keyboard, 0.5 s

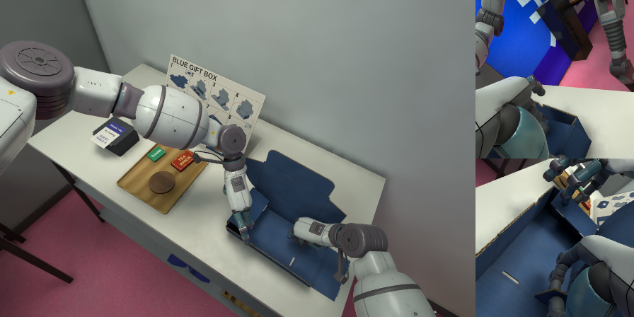R 274 849 313, 16 98 14, -81 5 58, 0, tips 24 44 133, 32 63 135, 8 56 78. L 51 796 375, 10 99 -3, -35 6 94, 79, tips 21 -27 152, 30 -160 130, 6 -92 155. Camera 883, 5 80 60, 100 -7 0

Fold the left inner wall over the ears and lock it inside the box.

L> d2 r8 s6 i13 j8
